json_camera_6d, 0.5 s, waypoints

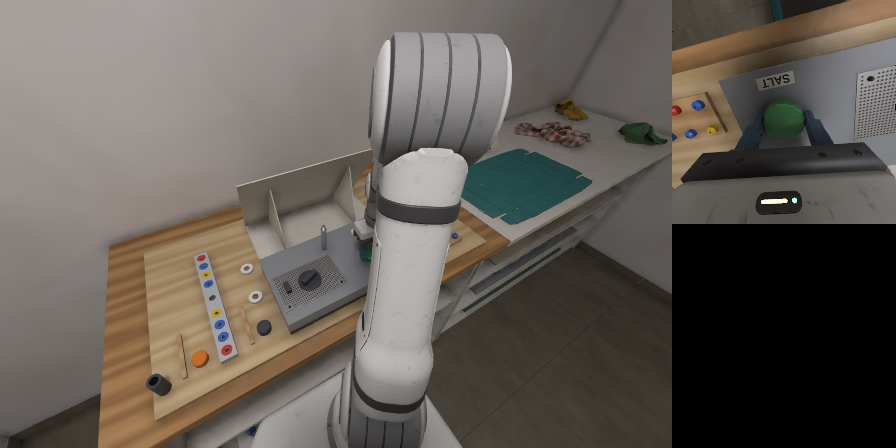R 105 79 751, 1 72 70, -93 26 -26, 56. Base. Camera 660, 0 -73 -69
{"arm": {"position": [0.105, 0.079, 0.751], "rotation": [0.374, 0.643, -0.668, -0.927, 0.265, -0.265], "gripper": 0.056}, "base": [0.000, 0.000, 0.000]}

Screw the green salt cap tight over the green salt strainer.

{"arm": {"position": [0.104, 0.080, 0.751], "rotation": [0.112, 0.690, -0.715, -0.994, 0.078, -0.080], "gripper": 0.052}, "base": [0.000, 0.000, 0.000]}
